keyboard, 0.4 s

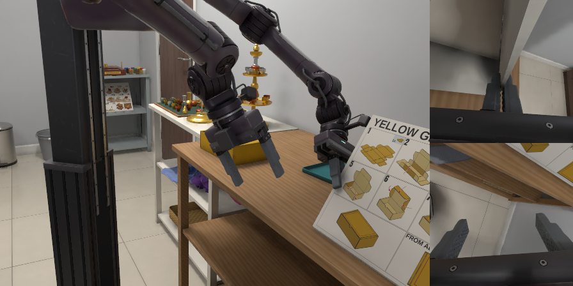R 87 275 714, 46 88 -9, 71 -42 -56, 90. L 298 349 856, -7 67 -74, -79 -50 -37, 3. Base. Camera 456, 1 28 96, 100 -2 0

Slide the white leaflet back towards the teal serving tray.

L> a1 w1
